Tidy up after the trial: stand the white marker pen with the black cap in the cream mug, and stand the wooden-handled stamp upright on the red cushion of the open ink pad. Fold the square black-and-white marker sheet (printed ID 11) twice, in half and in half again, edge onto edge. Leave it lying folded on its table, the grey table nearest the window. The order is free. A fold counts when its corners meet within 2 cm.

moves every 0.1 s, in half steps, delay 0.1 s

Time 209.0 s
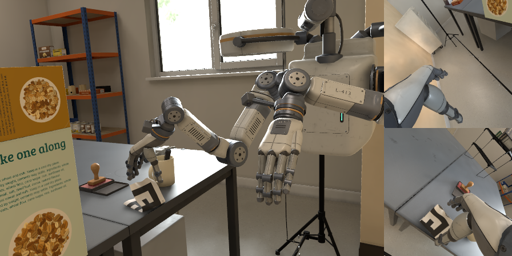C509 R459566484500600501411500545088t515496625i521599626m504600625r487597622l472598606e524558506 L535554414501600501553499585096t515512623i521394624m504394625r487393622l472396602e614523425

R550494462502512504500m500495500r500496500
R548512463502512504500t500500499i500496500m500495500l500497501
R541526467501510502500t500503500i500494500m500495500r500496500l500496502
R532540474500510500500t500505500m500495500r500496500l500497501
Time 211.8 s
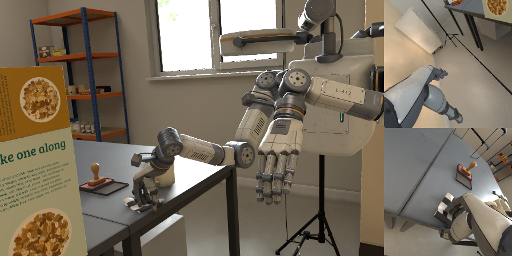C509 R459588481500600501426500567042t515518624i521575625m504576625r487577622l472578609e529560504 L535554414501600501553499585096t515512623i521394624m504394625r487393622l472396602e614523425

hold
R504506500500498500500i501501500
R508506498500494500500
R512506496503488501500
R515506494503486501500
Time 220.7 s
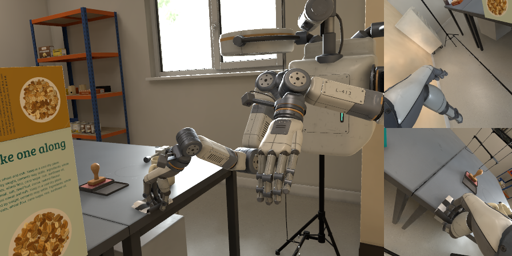C509 R467588478498600502412497548015t514532624i521563625m504563624r488559622l472561610e537566507 L535554414501600501553499585096t515512623i521394624m504394625r487393622l472396602e614523425

R483500511497500495500t501503500
R474500516497500495500
R468502521r500499500l500499500
R465502523498500496500t501503500m500500501
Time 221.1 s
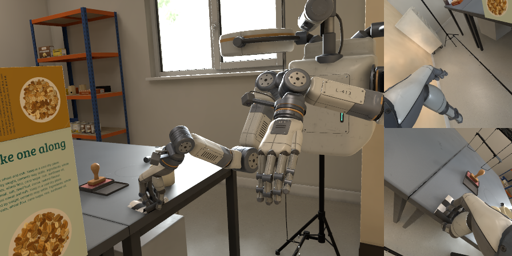C509 R462587481501600500412501548016t514532624i521562625m504564624r488559622l472561610e533565508 L535554414501600501553499585096t515512623i521394624m504394625r487393622l472396602e614523425

R468502521t501502500
R468502521498500496500r500499500l501499500
R474500516i500499500
R487500509498500496500t501501499i500501500m500501500r500502500l500502500
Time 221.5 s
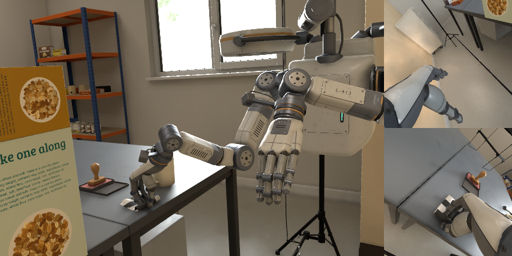C509 R455587485504600499412504548016t514531625i521561625m504563625r488558622l473560610e528563509 L535554414501600501553499585096t515512623i521394624m504394625r487393622l472396602e614523425

R498500501t501496499i500505500m500504500r500509500l500507500
R504500498499500498500t500493500i500508500m500506500l500510500
R505498497t500492500i500509500m500506500r500510500l501508500
R504494498t500493500i500509500m500506500r500508500l500509500
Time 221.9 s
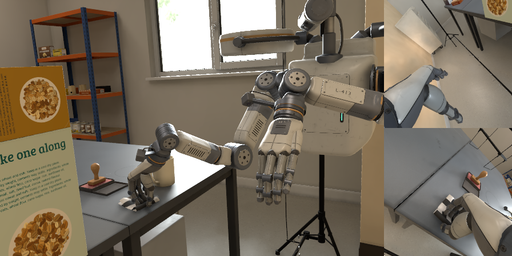C509 R456587485505600498412505548027t515526624i521568625m504569625r488567622l473569610e528562509 L535554414501600501553499585096t515512623i521394624m504394625r487393622l472396602e614523425

R505488497t500493500i500508500m500506500r500508500l500508500
R506480495501500502500i500504500
R511474492502500504500t500494500i500504500m500505500r500506500l500506499e497498499
R519468488502500504500
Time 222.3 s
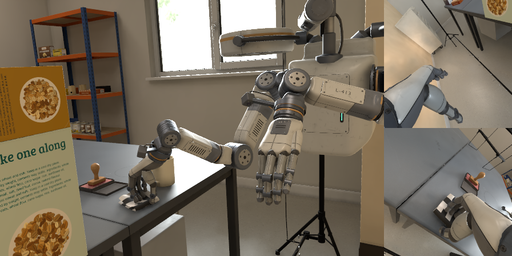C509 R457583484504600499412504548041t515519624i521576625m504575625r488575622l473577609e528562508 L535554414501600501553499585096t515512623i521394624m504394625r487393622l472396602e614523425

R525464487503500505500t500495500i500504500m500504500r500505500l500505500
R531466481
R532474479502500504500
R526482482m500501500
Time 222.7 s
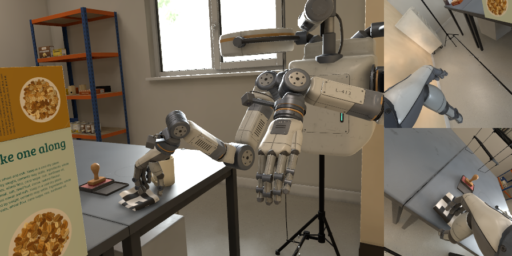C509 R463576480500600500412500548049t515514624i521579625m504579625r487580622l473582609e530562506 L535554414501600501553499585096t515512623i521394624m504394625r487393622l472396602e614523425

R519490488
R509496495
hold
R500500500
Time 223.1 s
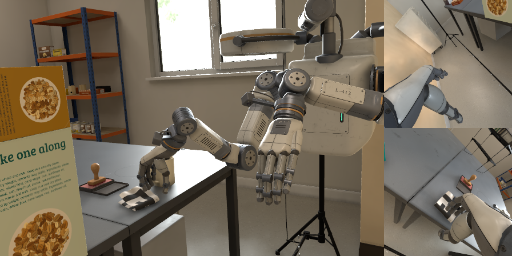C509 R466574479500600501412500548050t515514624i521579625m504579625r487580622l473582609e531562505 L535554414501600501553499585096t515512623i521394624m504394625r487393622l472396602e614523425

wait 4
Rt513506501i500509500m500504501
Rt539525495i502528496m500516502r499510501l499503499
Rt553548480i504551483m500549495r498529499l495513496
Rt541565463i505551474m500557487r497546490l491525490
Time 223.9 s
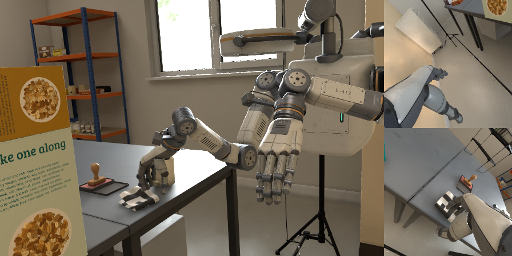C509 R466574479500600501412500548052t541527624i522598624m504590627r487585623l472584609e531562505 L535554414501600501553499585096t515512623i521394624m504394625r487393622l472396602e614523425

Rt505568454i504534477m500553476r496549479l490532482
Rt488546467l493527481
Rt484522485i501506494m500513488
Rt491507496m500504495r499508492l498507492
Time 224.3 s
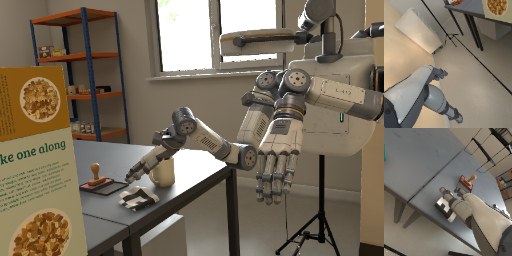C509 R466574479500600501412500548031t562600577i527641599m504651605r483638604l461619590e531562505 L535554414501600501553499585096t515512623i521394624m504394625r487393622l472396602e614523425

R500502500t495503499
R501512497505502504500
R499526494511504512500
R498542492515506519500t502500499
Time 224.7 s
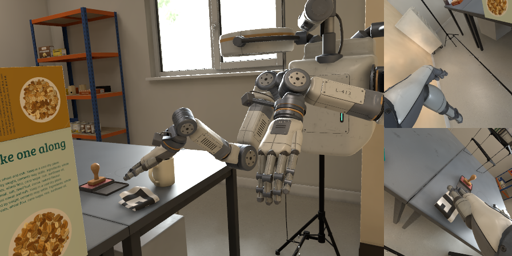C509 R466576478497600503413496549029t556604575i527643597m504653602r482644598l460623585e532563505 L535554414501600501553499585096t515512623i521394624m504394625r487393622l472396602e614523425

R500552491517508525500t501500500
R499556489518510526500t499500500
R499556489517510527500t499500500
R500554491517508527500
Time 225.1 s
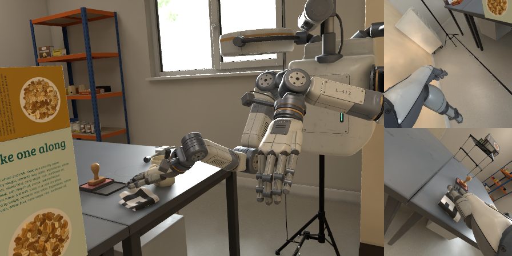C509 R465587477480597517419474552029t556604575i527643597m504653602r482644598l460623585e537566507 L535554414501600501553499585096t515512623i521394624m504394625r487393622l472396602e614523425

R498548492517506523500
R497540495513504516500
R497530499508502511500
R496524502504500507500
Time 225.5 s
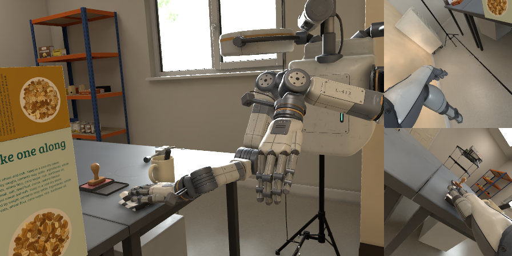C509 R464597476466590528426456551029t556604574i527643597m504653602r482644598l460623585e538566506 L535554414501600501553499585096t515512623i521394624m504394625r487393622l472396602e614523425

R494522505503500505500
R492518506
R492514506
R492512506
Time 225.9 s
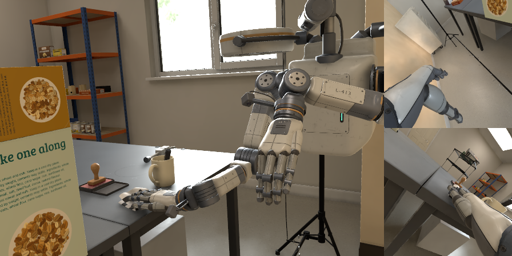C509 R463601477463588530428453551029t556604574i527643597m504653602r482644598l460623585e538566506 L535554414501600501553499585096t515512623i521394624m504394625r487393622l472396602e614523425

R494512505
R496510505
R496510505
R497508504
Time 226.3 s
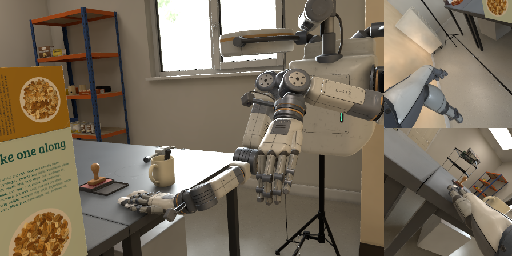C509 R461604478463588530428453551029t556604574i527643597m504653602r482644598l460623585e537566507 L535554414501600501553499585096t515512623i521394624m504394625r487393622l472396602e614523425

hold
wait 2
R500502500
R500504500
R500506500
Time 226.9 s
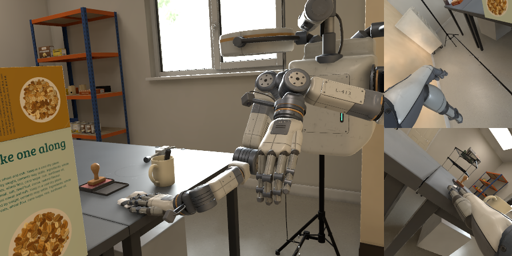C509 R461605478463588530428453551029t556604574i527643597m504653602r482644598l460623585e537566507 L535554414501600501553499585096t515512623i521394624m504394625r487393622l472396602e614523425

R500506500
R502506499
R502508499
R500506500500500500500t499501500
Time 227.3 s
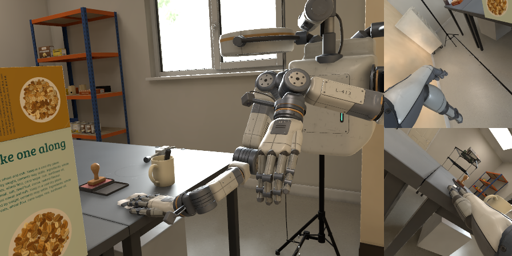C509 R461606478463588530428453551029t556604574i527644596m504653602r482644598l460623585e537566507 L535554414501600501553499585096t515512623i521394624m504394625r487393622l472396602e614523425

hold
hold
R500504500t499500501
R502498499t500499501i499499501m501500501l500500501
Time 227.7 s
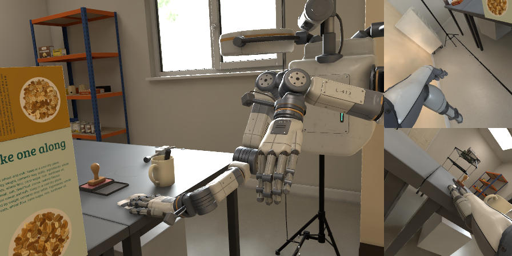C509 R461606478463588530428452551029t556604574i527644596m504653602r482645597l460623585e537566506 L535554414501600501553499585096t515512623i521394624m504394625r487393622l472396602e614523425

R502488499499500498500t501499501
R504476498498500496500
R504470498498500496500t500500499
R504466495497500495500t499501500i501500500
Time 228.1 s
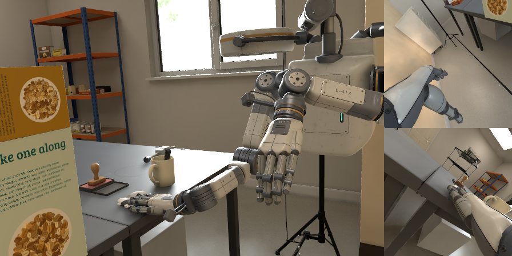C509 R462602478464589529427454551030t557603575i526643597m505653602r482645598l460623585e537566507 L535554414501600501553499585096t515512623i521394624m504394625r487393622l472396602e614523425

R507456492493500490500m500500499
R514448488491500487500
R520444483490500485500
R527446474489500483500
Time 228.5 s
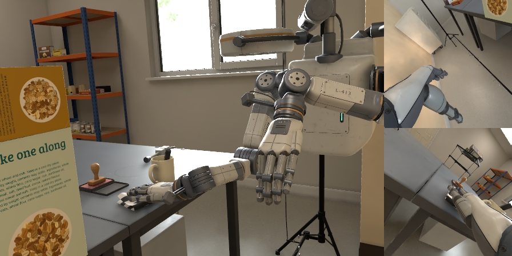C509 R464593476471593524424463553029t555604574i527643597m505653602r482645598l460623586e538566505 L535554414501600501553499585096t515512623i521394624m504394625r487393622l472396602e614523425

R538448464486500482500
R546450458486498482500
R547452457487498480500e503478467
R543456462488498481500e495478473
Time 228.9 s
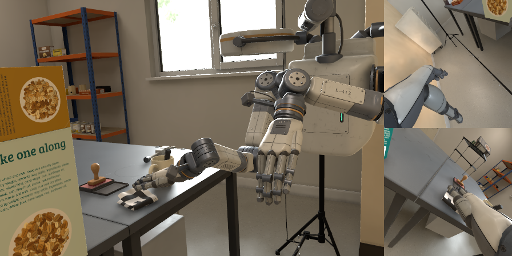C509 R473581467484598514420479555029t555604574i527643597m505653601r482645598l460623586e539562498 L535554414501600501553499585096t515512623i521394624m504394625r487393622l472396602e614523425

R535464468491498487500e494482480
R525476478494498492500e493486488
R511490490
R501498497499500498500
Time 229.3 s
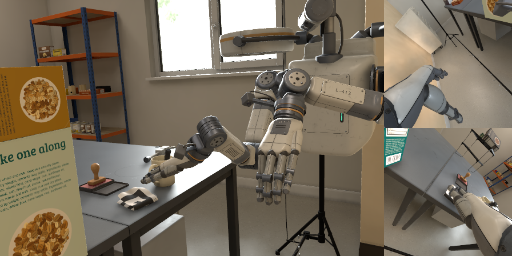C509 R481574461492599508417489555029t555604574i527643597m505653601r482645598l460623586e538559495 L535554414501600501553499585096t515512623i521394624m504394625r487393622l472396602e614523425

hold
hold
Rt502499501i499499501m499500501l500502498
Rt518483510i498492509m499495506r501499502
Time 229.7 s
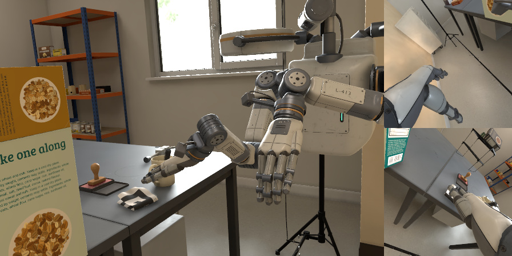C509 R481574461493599508417490555029t556604575i527643597m505654601r482645598l460623585e538559495 L535554414501600501553499585096t515512623i521394624m504394625r487393622l472396602e614523425

Rt522455528i496482517m499482515r502491509l502499502
Rt503426543i496473521m500466520r503479517l505493508
Rt462410541i496474517m500464516r504474517l509486514
Rt441424523m500474509r503473514l510484514
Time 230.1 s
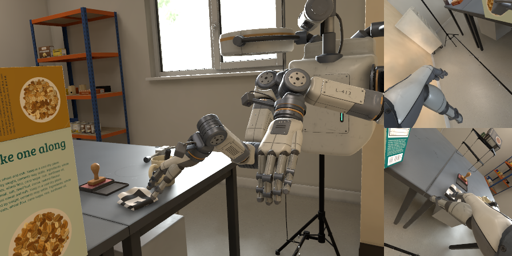C509 R480574461493599508417490555069t565535618i522617619m504622622r485626613l465617592e538559495 L535554414501600501553499585096t515512623i521394624m504394625r487393622l472396602e614523425

Rt452455506i499489505m500485503r502483507
Rt476479497r501490504
Rt491492497l501497502
Rt496496499l501499501
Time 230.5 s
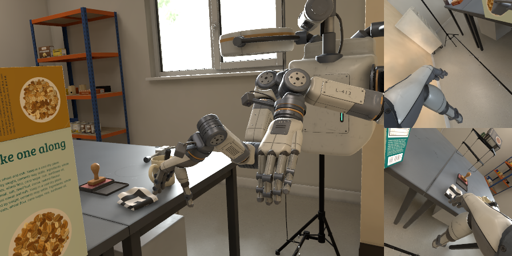C509 R480574461493599508417490555096t517489623i521607624m504607625r487608621l471605602e538559495 L535554414501600501553499585096t515512623i521394624m504394625r487393622l472396602e614523425

hold
hold
hold
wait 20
R486500516499504498500t500503501i500497501m500497500r500497500l500498501
